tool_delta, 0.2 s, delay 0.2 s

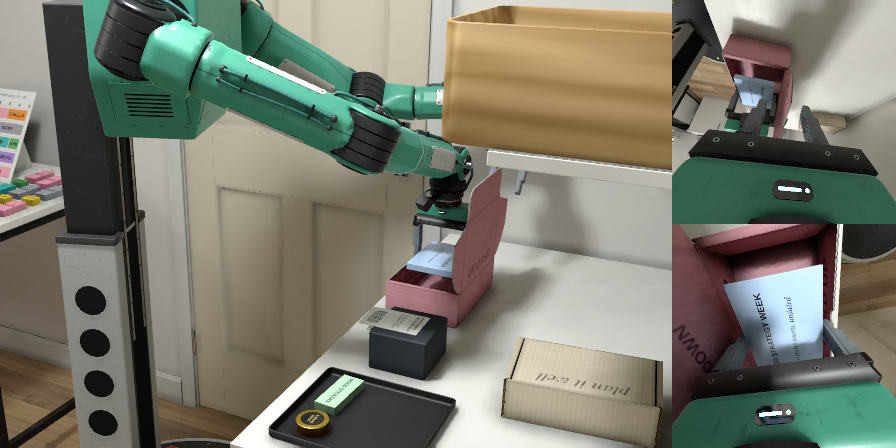R 232 651 1598, -1 100 0, -89 -1 46, 105. L 379 533 1721, -26 82 -51, 90 1 -44, 50. Base. Camera 749, 0 34 94, 100 -1 0

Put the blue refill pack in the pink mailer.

R502497562500500500494 L500500500500500500500 B500500500
